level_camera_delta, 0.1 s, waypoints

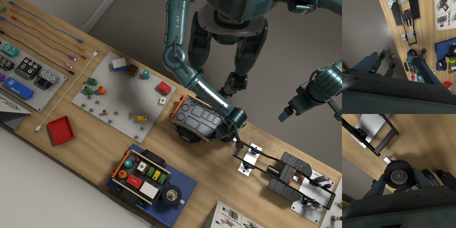R 228 1241 333, 1 100 1, -88 1 -48, 70. L 393 903 316, 0 100 0, -89 0 -46, 110. Base. Camera 2172, 0 95 32, 100 0 0

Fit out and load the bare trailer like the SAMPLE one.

R500505500499499501490 B500499500
